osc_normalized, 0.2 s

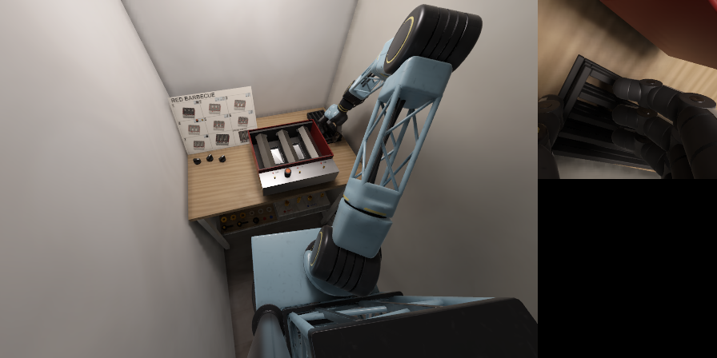R 780 -238 58, 23 19 -95, 75 58 30, 57, tips 0 -86 177, 30 -5 165, 0 -6 165, -30 -6 165. Base. Camera 8 194 795, 53 -7 -84, -13 -99 0

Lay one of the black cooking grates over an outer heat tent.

[0.034, -0.004, 0.035, -0.073, 0.088, -0.007, 0.39, 0.000, -0.041, -0.020, 0.000, 0.000, 0.000, 0.000, 0.000, 0.000, 0.000, 0.000, 0.000, 0.000, 0.000, 0.000]
